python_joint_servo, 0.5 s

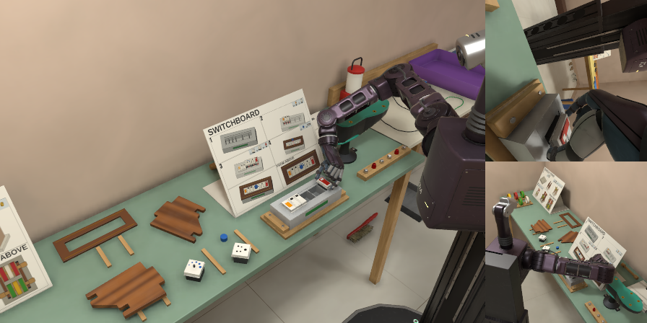R joints 47 88 -76 108 135 -62 -152, 324 -274 853, 41 41 -82, -70 71 1, 35, tips 12 7 104, 12 72 105, 5 36 62, -8 34 55, -18 33 49. Torso joints 641. Base. Camera 454 773 1713, 11 -79 -60, -99 -12 -2
arm.servo_j([0.815, 1.529, -1.319, 1.883, 2.356, -1.078, -2.646])
arm.gripper.move(0.035)
arm.move_thumb(0.012, 0.007, 0.104)
arm.move_index(0.012, 0.072, 0.105)
arm.move_middle(0.005, 0.036, 0.062)
arm.move_ring(-0.008, 0.034, 0.055)
arm.move_little(-0.018, 0.033, 0.049)
torso.move(0.641)
base.move(0.000, 0.000, 0.000)

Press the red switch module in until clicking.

arm.servo_j([0.937, 1.429, -1.253, 1.968, 2.086, -1.305, -2.078])
